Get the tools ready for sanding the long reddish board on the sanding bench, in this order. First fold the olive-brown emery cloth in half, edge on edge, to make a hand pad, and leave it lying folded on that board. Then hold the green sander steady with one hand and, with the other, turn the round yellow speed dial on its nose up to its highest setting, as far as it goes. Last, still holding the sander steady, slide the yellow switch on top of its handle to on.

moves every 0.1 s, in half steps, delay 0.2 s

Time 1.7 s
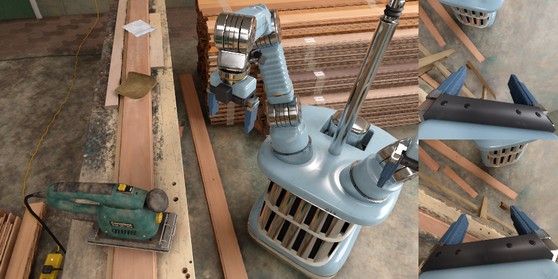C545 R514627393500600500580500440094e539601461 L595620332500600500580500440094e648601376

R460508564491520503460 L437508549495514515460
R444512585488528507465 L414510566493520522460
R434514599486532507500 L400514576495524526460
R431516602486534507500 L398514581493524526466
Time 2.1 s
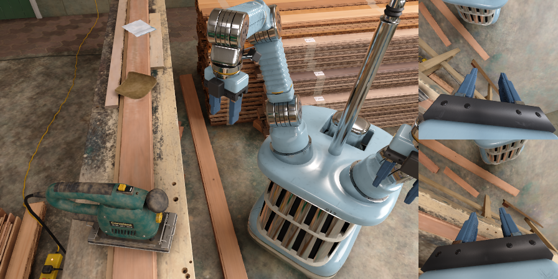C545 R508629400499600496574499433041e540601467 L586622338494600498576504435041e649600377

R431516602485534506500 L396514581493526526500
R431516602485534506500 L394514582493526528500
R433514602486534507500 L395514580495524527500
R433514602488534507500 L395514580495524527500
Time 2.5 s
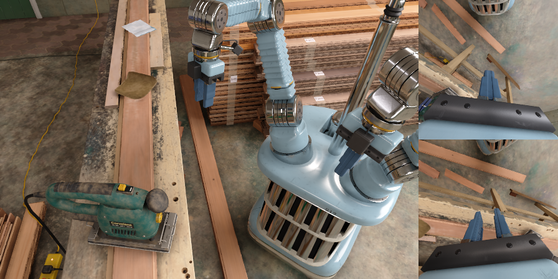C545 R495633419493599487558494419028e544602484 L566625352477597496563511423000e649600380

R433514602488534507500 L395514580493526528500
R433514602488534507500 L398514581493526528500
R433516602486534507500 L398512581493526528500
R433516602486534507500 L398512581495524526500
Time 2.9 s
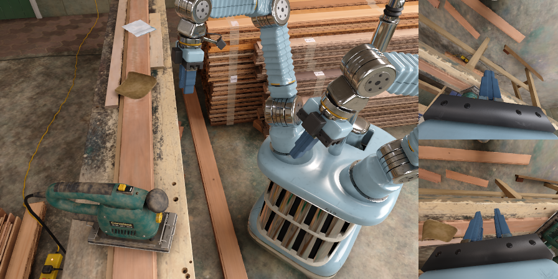C545 R481636438486597481539487409028e550603495 L546629367461592497547517413000e645599382

R431514602486534507500e510508522 L396512581493524528500
R431514602488534507500e504508516 L396512581493526528500
R434514604488534507500 L398512581493526528500
R432514604486534509500 L398512581493526528500
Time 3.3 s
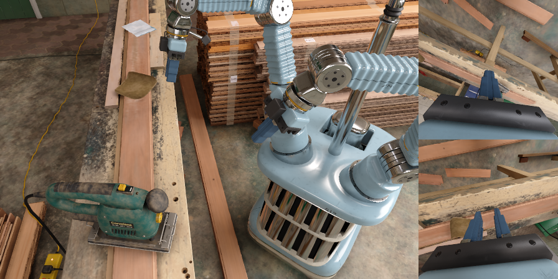C545 R467640457477594475518479404028e553605500 L526632382446584500530519406000e637600383

R433512602486534509500 L398512583493524528500
R433512602486534507500 L398512583493524528500
R444510585489528506500 L398512583493524528500
R459506562493520505500 L398510581495526527500
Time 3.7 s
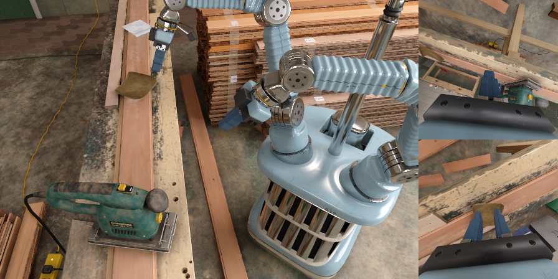C545 R454643477467590473498471404028e552605501 L506635397433574507511518402000e626602385

R478502534497512503500 L398510583493526528500
L400510580493524526500
L417508569494520524500
L440504550496516518500
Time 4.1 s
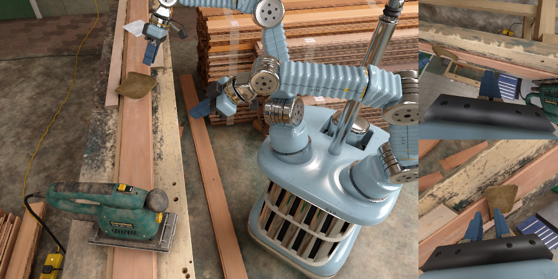C545 R446645488462588473487466407028e548605498 L486637412423562516492514401000e612606388

L469500526
L488498509
L498496501
hold
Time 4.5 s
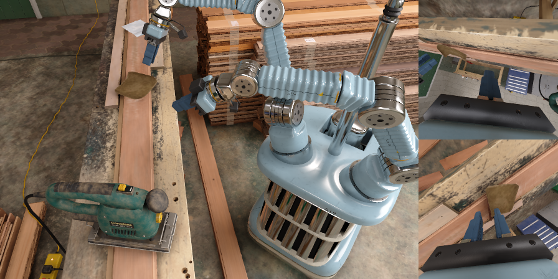C545 R446645488462588473487466407028e548605498 L476639421419555521482510402000e601612391

hold
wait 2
R504494500 L504494500
R504492500
L504494500
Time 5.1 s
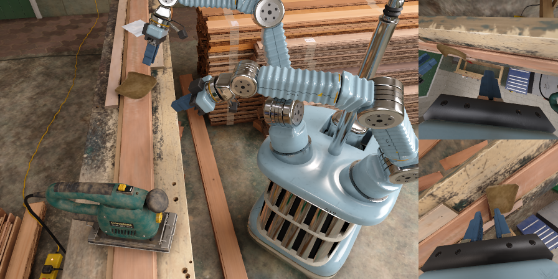C545 R446645488462588473487466407028e548605498 L475639421419555521482510402000e601612391

hold
hold
R489506493 L486502514500504504500
R474516486 L466508528499508509500
R460528479500498500500 L439520548497514514500
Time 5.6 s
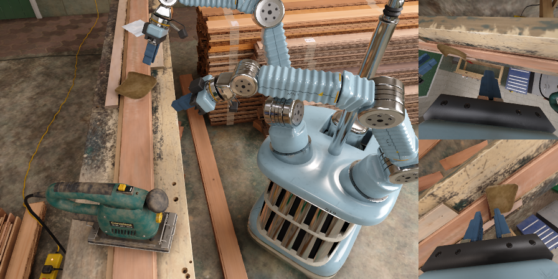C545 R446645488462588473487466407028e548605498 L475638421419555521482510402000e601612391

R459532481 L422522561496516517500
R469536486 L411526571494518519500
R485534493 L413526571495518521500
R497528497 L432522557496516518500
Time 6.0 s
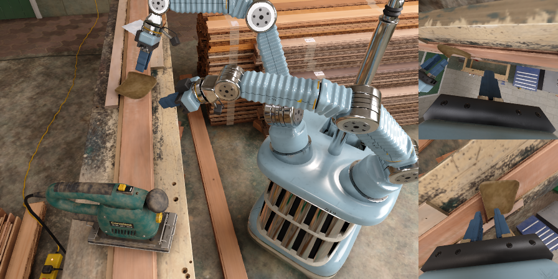C545 R439650484462589473487466407028e542605492 L463643430417549527472506404000e591620394

R502520499 L453514539499510513500
R504510499 L477502517
R504502500 L492498507500502504500
hold
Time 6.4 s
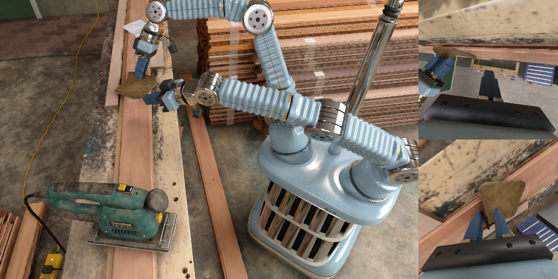C545 R437656483462588473487466407028e540604489 L450647439415541534463501407000e578635400

R504496500500500500472
hold
hold
hold
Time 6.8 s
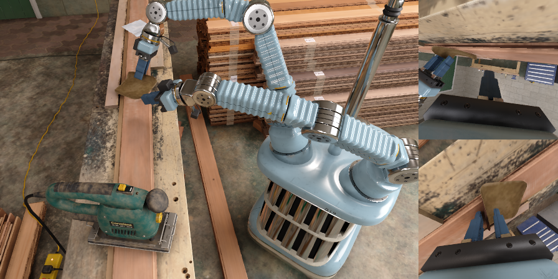C545 R438657484462588473487466407018e540604489 L449647440415540534463500407000e576637401

hold
hold
R503494497498500501500
R511488489494500502500
R522482479490502502500
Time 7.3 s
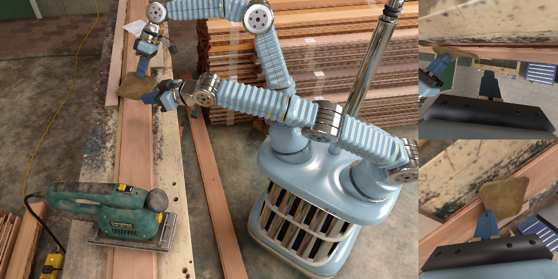C545 R438657484462588473487466407002e540604489 L449647440415540534463500407000e576637401

R543484461490512502500
R558490444492522501500
R567492433494528502500
R566492431496530501500
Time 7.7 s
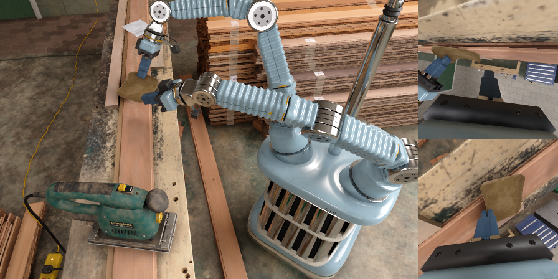C545 R441655480461587470485462409002e544605495 L449647440415540534463500407000e576637401

R561496435496528501500
R556498443496524501500 L501502502
R544502458 L495522504
R531504469497506499500 L488542507
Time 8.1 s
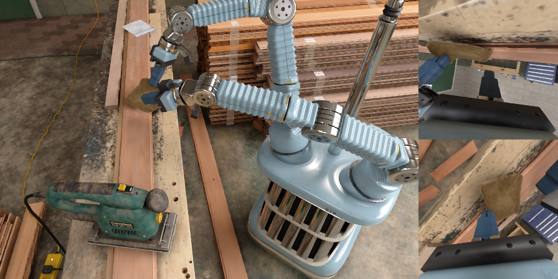C545 R453654467454585476469459414002e558605501 L449647440415540534463500407000e576637401

R517504483 L489548506
R508500493 L497540503
L502526499
L504520499
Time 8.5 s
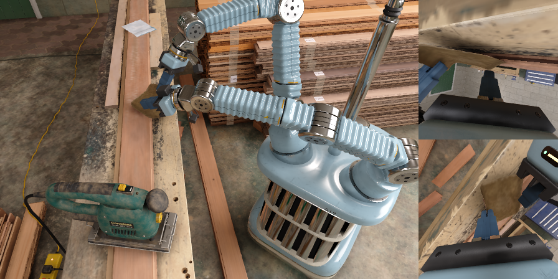C545 R459656461453585478463458417002e563604502 L447654441415541534463500407000e575640402

hold
R500498500500500500540
R502498499500500500540
R502496499500500500536
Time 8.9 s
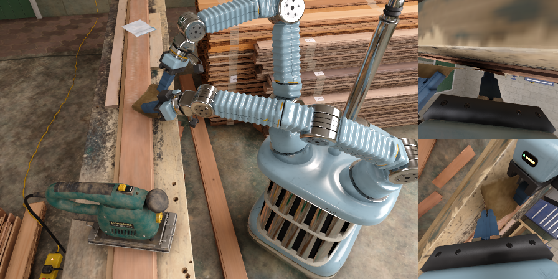C545 R459656461453585477464458417002e563604502 L447657441414539534463500407000e575639400

hold
hold
hold
hold
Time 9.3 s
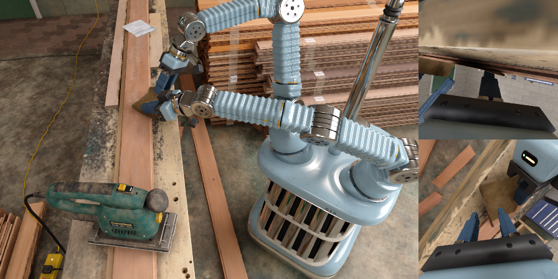C545 R459656461453585477463458417044e562604502 L447657441414539534463500407000e575639400

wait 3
R502496499498500501500
R502494493485498506500
R501494487472496510500
R500494487463500514500
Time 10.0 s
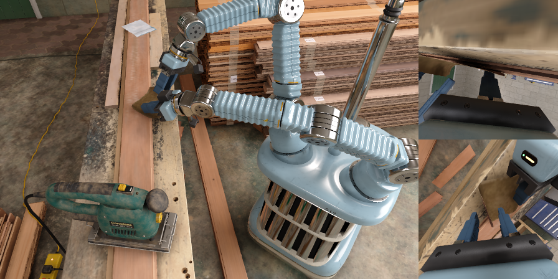C545 R459656461453585477464457417044e562604502 L447657441414539534463500407000e575639400

R499498492460504513500
R496500495459508515500
R496500495459508515500e516534556
R495498491461510517500
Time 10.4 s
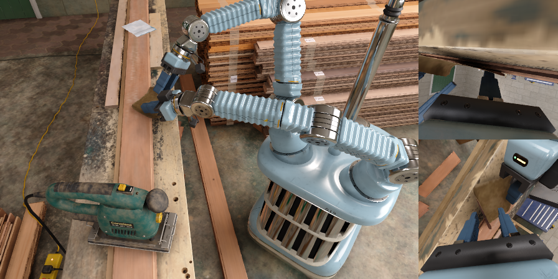C545 R459655459447575460467439428044e566607508 L447657441414539534463500407000e575639400

R492496490461508517500
R491496486464508518500
R490496485466508517500
R488494479477506513500
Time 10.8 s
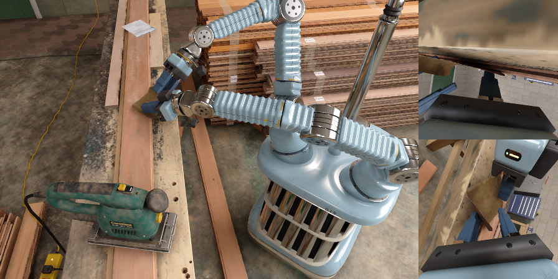C545 R458656457438557446471419449044e568614518 L447657441414539534463500407000e575639400

R485494478
R486488480501500502500 L502512499
R490484485507500497500
R493480486515500490500
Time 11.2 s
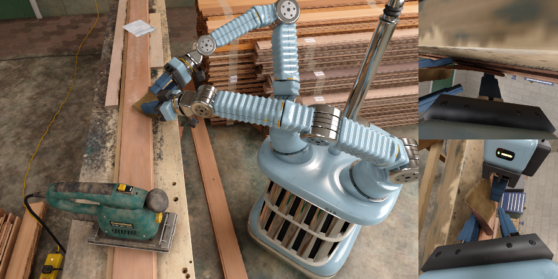C545 R455656454432542440476410464044e566619524 L447657441414539534463500407000e575639400

R493484486523500483494
R493488486531500480500
R493494488534500477484
R497498491534500477500
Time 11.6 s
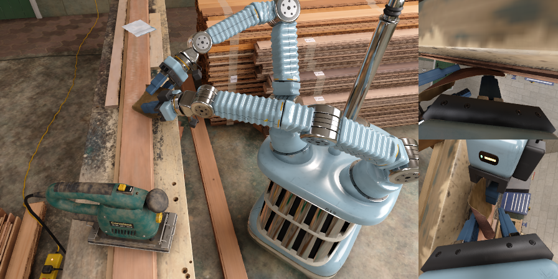C545 R453653451434551444471415456044e564612516 L447657441414539534463500407000e575639400

R499500496536500476492
R503500501536500476500
R504500505534500477495
R507500508524500485500
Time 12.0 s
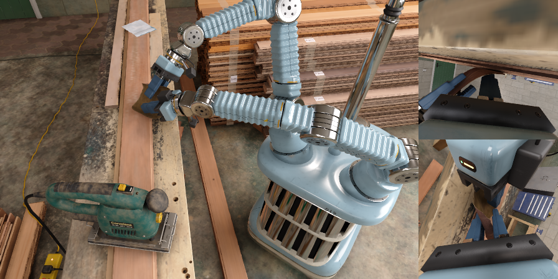C545 R452653449444571458460432439020e560604502 L447657441414539534463500407000e575639400

R508498510515500490493
R511496513
R511494513
hold
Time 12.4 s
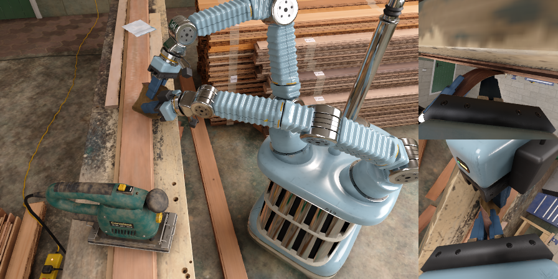C545 R453653451452583472453449428011e556602496 L447657441414539534463500407000e575639400

hold
R504494505500500500496
hold
hold
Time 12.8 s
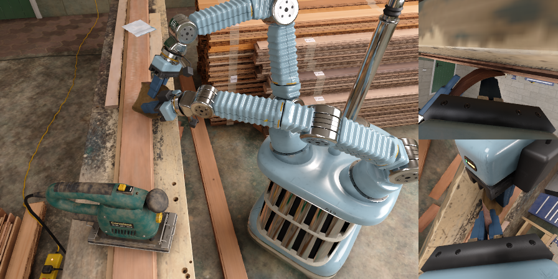C545 R454653452453584473453450427010e556602496 L447657441414539534463500407000e575639400

hold
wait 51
R503492503 L510494486
R501490502 L519476470
R494490500506490500500 L537456444
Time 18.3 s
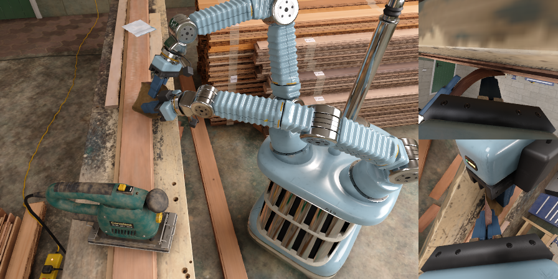C545 R454653452454584473453450427007e556602496 L447657441414539535463500407000e575639400

R484496497512478498500 L554440428
R475502496516470496500 L567438415
R471504498518466497500 L569442410497500499536
R470502499520462497500 L564454403493500503500
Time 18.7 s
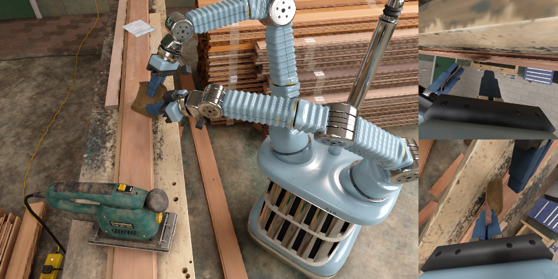C545 R452653452457586473459454421007e554602495 L455649430415540534463500407000e581631392

R470502499520462497500 L555468396486500509500
R469502497519462495500 L545484387480500514500
R469502497520462497500 L540494383475502518500
R468502499520462497500 L536498380472502521500
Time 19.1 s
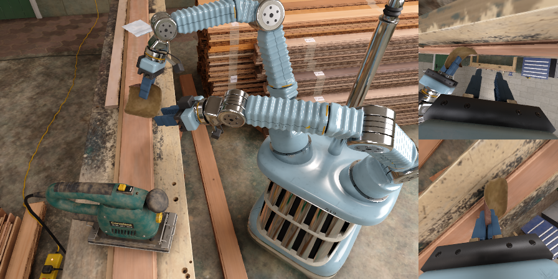C545 R446654451465590475479466408007e545602488 L466642412413539531464493407036e594621378

R468502499520462497500 L536500378470500522500
R470502499522464496500 L536498380470500522500
R472504500524466495500 L538498379470500522500
R483506500530478500500 L538498377470500522500
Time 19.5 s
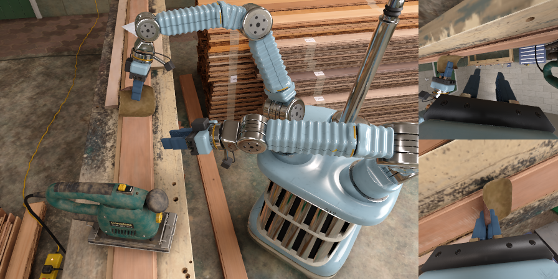C545 R439655451474594479502479402007e535604479 L473642389409532525466471411036e605620364

R493508498536490504500 L536498380470500522500
R501508497541498506500 L536498380470500522500
R502508499543500505500 L536498380472500521500
R502504499545502507500 L536500380472500521500
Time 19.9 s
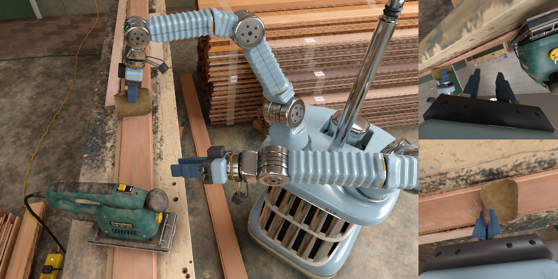C545 R436657450476597496515499401007e528606472 L480642366405524519471449419036e615625350

R502500499543500507500 L534498385472500521500
R501496497543500505500 L531498401475500520500
R502494499543500505500 L525496423480500516500
R504494499544502505500 L518498446487500511500
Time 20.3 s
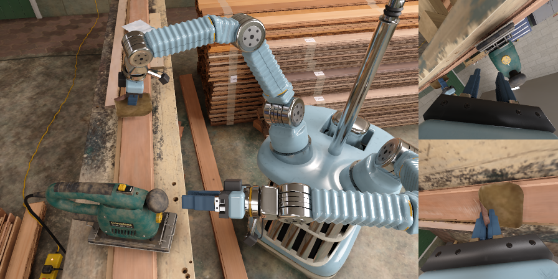C545 R436658450472593523514528405007e527606467 L487643343402514515479431431036e624637336

R503494497543500507500 L513496465492500507500
R503496497543500505500 L506498483495500504500
R503494497543500505500e495510446
R503496497543500505500
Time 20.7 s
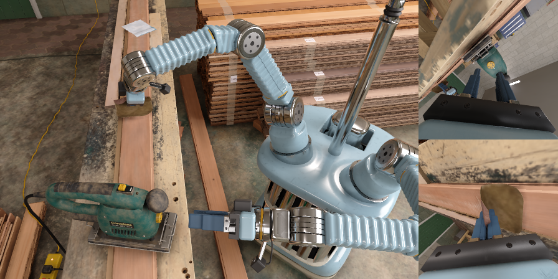C545 R436657450468582548512554417007e526607460 L490643333401509514484424437036e628647329

R503496497543500505500 L503496501
R501496497538500505500
R502496499531500503513
R501492502518500502500
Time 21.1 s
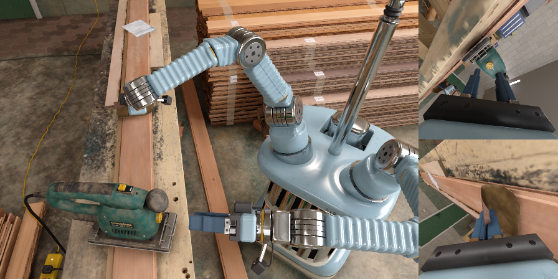C545 R436657449465564568510575435007e525609451 L491643333401509514484424437036e628648328

R502492506506500500528
R501492508
R502496506497500499500
R503494501
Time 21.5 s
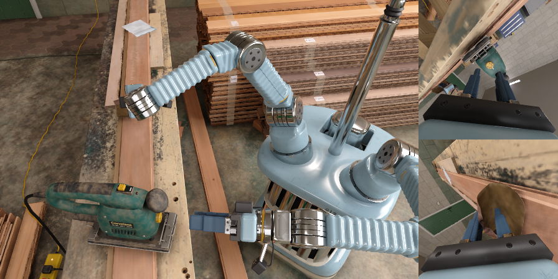C545 R436654450464554576508583444036e525610446 L491643333401509514484424437036e628648328

R505486496 L501496502
R510480486
R516472475
R520466463
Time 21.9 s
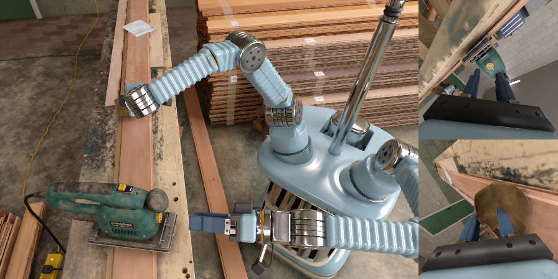C545 R436653449464555576508582444040e525610447 L490643333401509514484424437036e628649328

R519462459498500501474
R508456465491500499500
R499454475484500497500
R493454486482500498500
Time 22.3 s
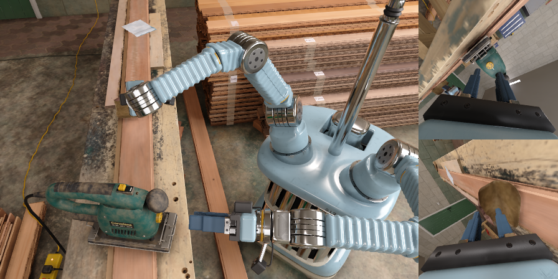C545 R440647443464556575508582443026e527610445 L490643333401509514484424437036e628648328

R492460490485500499500
R496474495491500499500
hold
hold
